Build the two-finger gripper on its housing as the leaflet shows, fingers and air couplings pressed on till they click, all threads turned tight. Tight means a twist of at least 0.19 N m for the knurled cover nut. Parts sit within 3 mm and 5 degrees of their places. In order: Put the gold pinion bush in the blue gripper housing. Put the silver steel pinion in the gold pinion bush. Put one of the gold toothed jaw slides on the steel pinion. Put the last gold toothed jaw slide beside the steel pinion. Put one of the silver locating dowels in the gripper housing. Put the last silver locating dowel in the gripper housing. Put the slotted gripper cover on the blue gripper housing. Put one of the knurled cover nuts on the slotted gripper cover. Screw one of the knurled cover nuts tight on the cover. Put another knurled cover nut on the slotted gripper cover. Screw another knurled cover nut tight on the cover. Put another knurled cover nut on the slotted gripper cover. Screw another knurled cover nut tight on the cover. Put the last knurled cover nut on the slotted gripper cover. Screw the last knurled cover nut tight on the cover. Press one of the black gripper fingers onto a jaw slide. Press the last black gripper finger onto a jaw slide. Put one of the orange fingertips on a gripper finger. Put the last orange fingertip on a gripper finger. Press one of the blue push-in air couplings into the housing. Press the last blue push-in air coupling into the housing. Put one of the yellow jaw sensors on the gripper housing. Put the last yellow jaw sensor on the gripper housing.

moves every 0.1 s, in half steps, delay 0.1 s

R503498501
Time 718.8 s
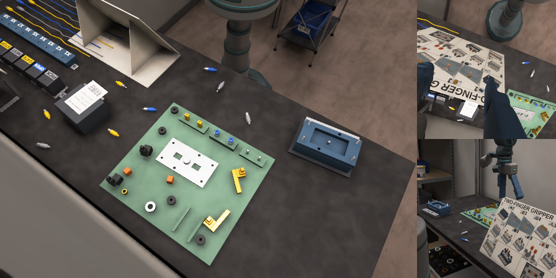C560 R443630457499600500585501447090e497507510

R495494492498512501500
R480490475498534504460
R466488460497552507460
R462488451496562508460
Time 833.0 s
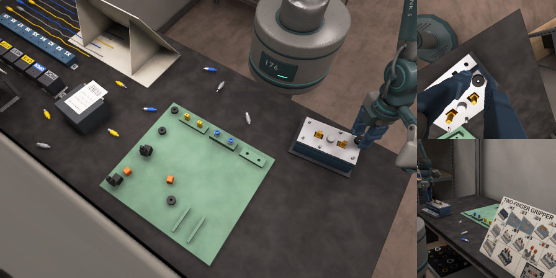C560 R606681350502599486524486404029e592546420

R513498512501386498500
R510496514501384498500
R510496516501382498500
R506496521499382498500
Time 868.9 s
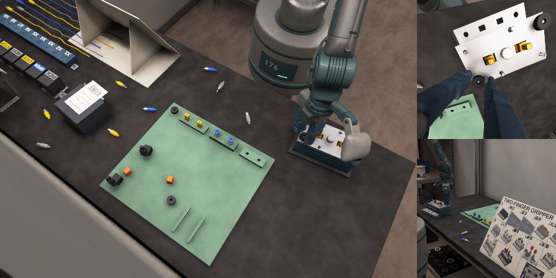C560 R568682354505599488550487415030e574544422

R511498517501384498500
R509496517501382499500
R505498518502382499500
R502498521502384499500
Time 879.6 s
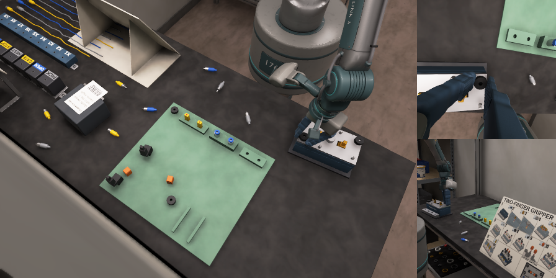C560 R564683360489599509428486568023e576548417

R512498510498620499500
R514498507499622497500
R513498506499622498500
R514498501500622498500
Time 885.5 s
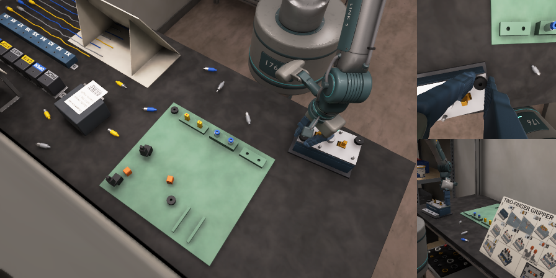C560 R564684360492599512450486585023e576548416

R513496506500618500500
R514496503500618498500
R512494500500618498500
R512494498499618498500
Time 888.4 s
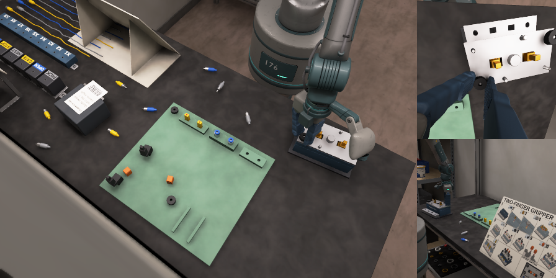C560 R568684355507599489555487418023e572545421

R496492500499540502500
R496492500500540500500
R496492500498540499500
R495492503498540499500
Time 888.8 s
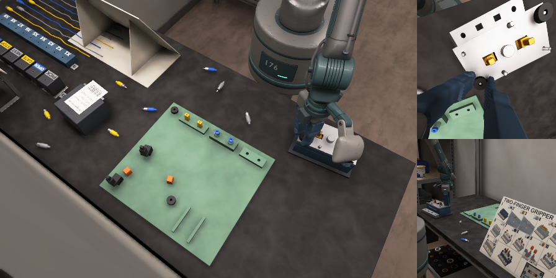C560 R567684354503599487530486406023e573545421

R496492501500540500500
R495492503500540500500
R494492504500540500500
R494492502500540500500
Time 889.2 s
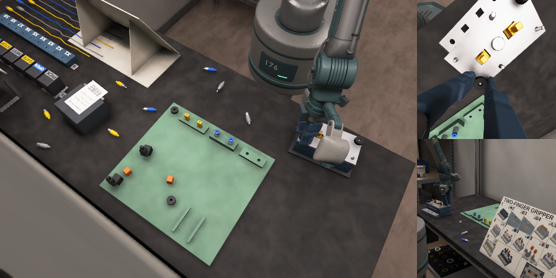C560 R566684354500599486502486401023e574545421

R494492502500540500500
R494492503500540500500
R495492503500540500500
R495492504500540500500
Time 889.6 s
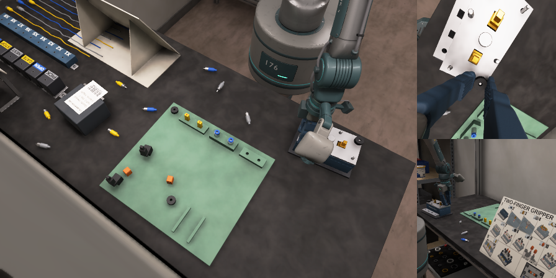C560 R565684354496599487474486405023e575545421

R495492504498540501500
R495492504498540501500
R494492506500540500500
R494492506500540500500
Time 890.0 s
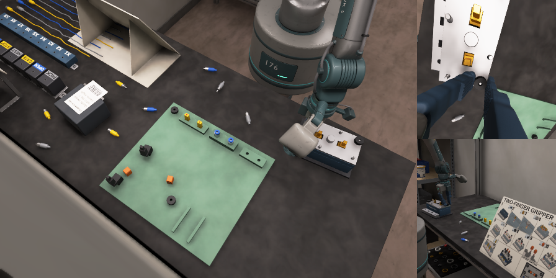C560 R564684355492599488448485416023e575545421

R495492506500538500500
R497492505500524500500
hold
R499492504500502500500
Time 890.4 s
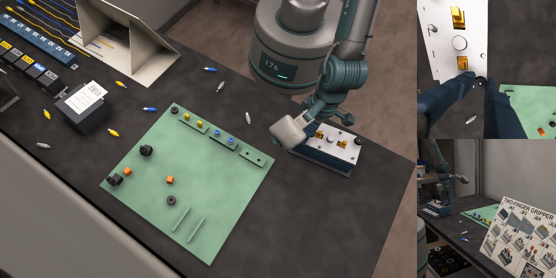C560 R564684355489599490431485429023e576545421

hold
hold
R500498503
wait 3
R500498503500500500510
R500498503500500500503
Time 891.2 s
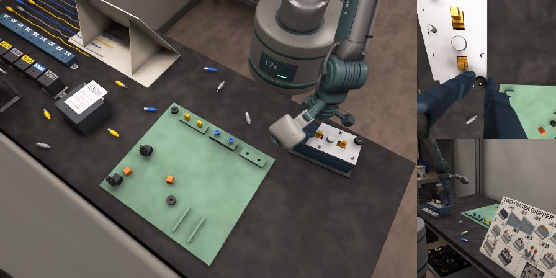C560 R564684355489599490431485430023e576545420

R500496503500498500500
R501490501500466500500
R506484497500424500500
R509482495500398500500
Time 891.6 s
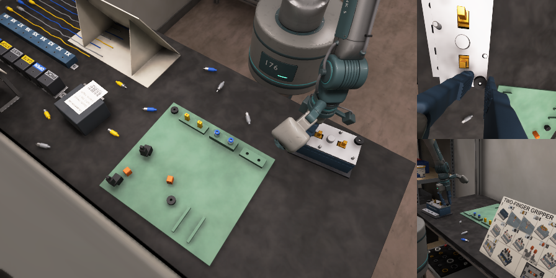C560 R564683355491599488442485420026e576545421

R512486497500394500503
R513492499500394500500
R515496501500392500500
R516496504500390498500
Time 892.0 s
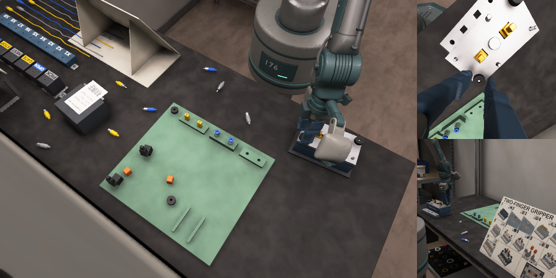C560 R567681354500599486513486402029e574544423

R515496509500390498500
R514498514501388498503
R512498515501388498500
R509498517501388499500
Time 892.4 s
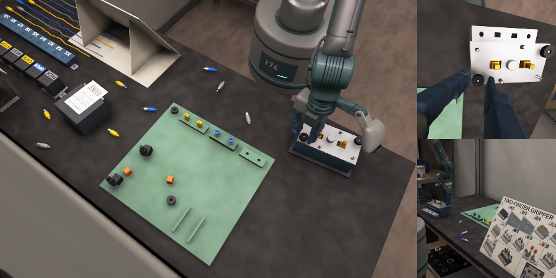C560 R570681355510599491579487440032e573544422

R504498519500388500500
R500498520500388500500
R498502519502388500500
R494506518502388500500
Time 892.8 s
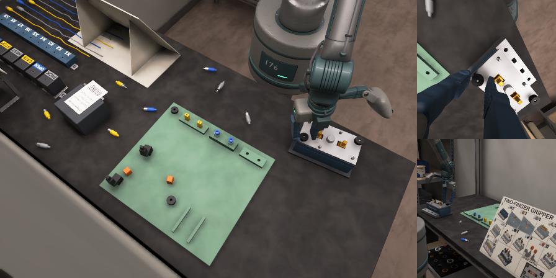C560 R571681358513599501598487514032e572545420

R490508519502388500500
R487504516502388501500
R486502514502388501500
R487502507500412500467
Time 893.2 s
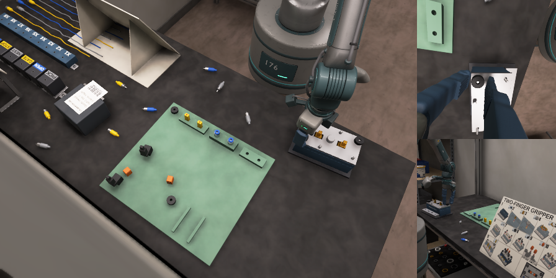C560 R569683361507599511558487580032e573547417

R493500500500456500500
hold
R500496504503500501500
hold
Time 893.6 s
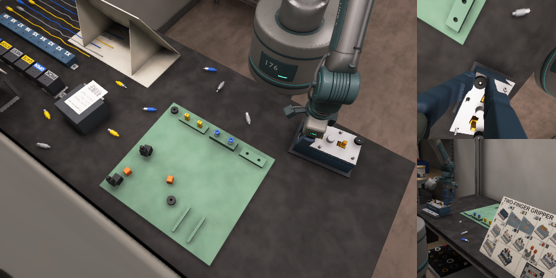C560 R567683361504599513532487594023e573548416

hold
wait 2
R504496505500526500500
R505496502500552500500
R507496501500564500500
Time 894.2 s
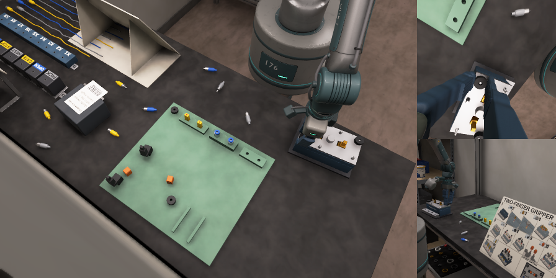C560 R567683361504599513537486592023e573548416

R507496500498564501500
R507496500497566500500
R507496499499566499500
R506498500500566497500
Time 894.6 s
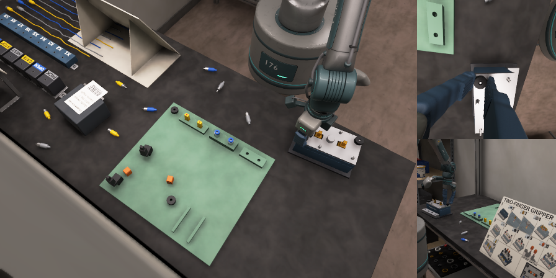C560 R569683360509599509572488568023e572548417

R502502497501566498500
R500498496500550500500
R500496500498524499500
R501498502498506499500
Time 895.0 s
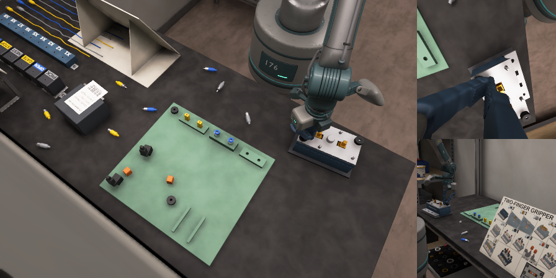C560 R569683359512599505594487532000e572547417

hold
hold
R500492502
R499488504500500500531
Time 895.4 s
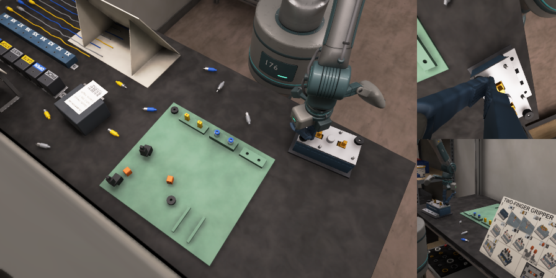C560 R569683359512599504595487529000e572547418

R501488504
R501490502
R501494502
hold
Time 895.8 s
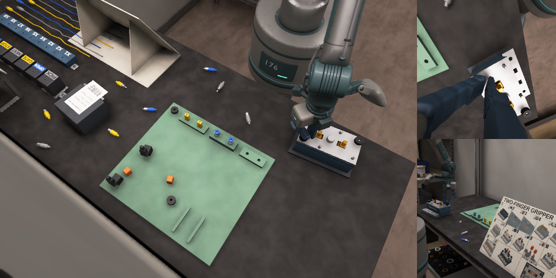C560 R570682359512599504595487529014e572547419

hold
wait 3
R500500502
hold
hold
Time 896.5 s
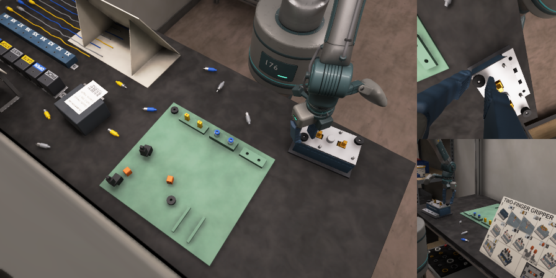C560 R570682359512599504595487529031e572547419

hold
R500502502498500500500
R500508502
R500510502
R500506502498500500469
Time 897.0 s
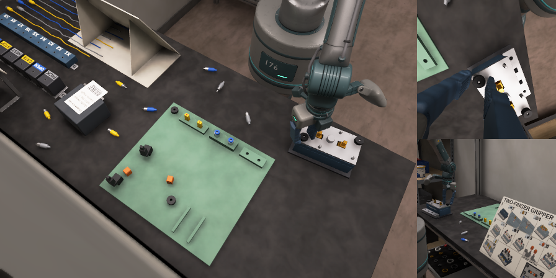C560 R570683359513599504595487529031e572547418

R498502501
hold
R499498504
hold
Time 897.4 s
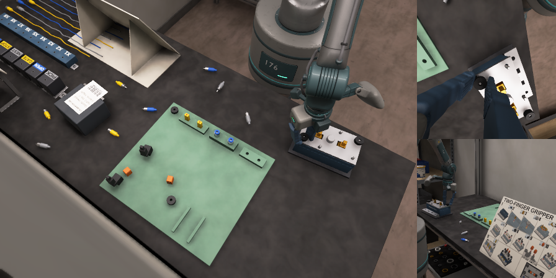C560 R569684358513599503595487529024e571547417

hold
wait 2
R500498500500526500500
R500498498500550500500
R501498494500564498500
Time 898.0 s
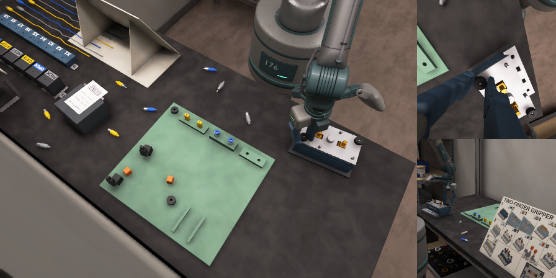C560 R569684358513599501597487519023e571547418

R500498494500560498500
R500498498500540498500
hold
hold
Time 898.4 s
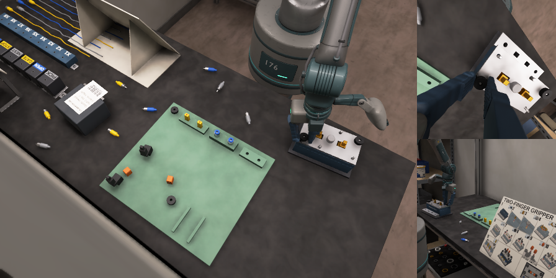C560 R569684357513599497598486486023e571547418

R500498502500502500510
R500498502500502500504
hold
R500496502
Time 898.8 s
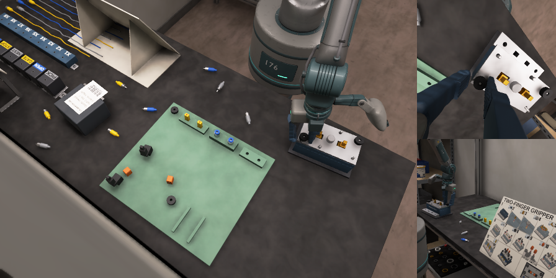C560 R570684357513599497598486485033e571547418

R500492502
R501474504
R497454505500498500505
R472446514500492500500
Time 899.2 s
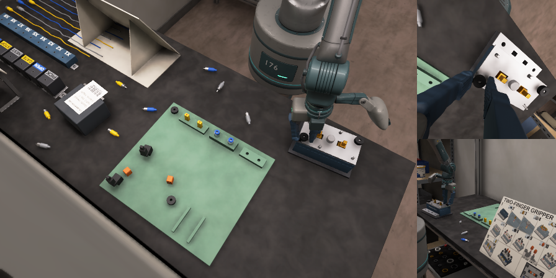C560 R570681357513599497598486485027e571546420

R442452524500484500500
R409474538500476500500
R394494545500474502500
R385510549500472502500
